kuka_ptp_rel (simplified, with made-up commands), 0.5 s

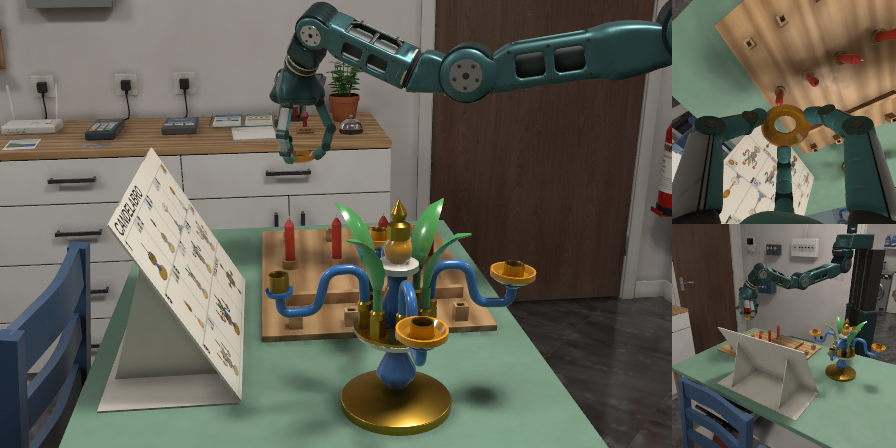R joints -20 71 42 -24 -81 -143, 702 178 235, 0 2 -100, -94 35 0, 50, tips 0 -31 152, 30 17 152, -29 17 152. Torso joints 716. Base. Camera -152 1280 571, 54 -78 -32, -82 -57 -1

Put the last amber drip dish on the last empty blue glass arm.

PTP_REL {A1 -0.63, A2 1.54, A3 -0.81, A4 -0.30, A5 -0.89, A6 0.23}
GRIP(34.5)
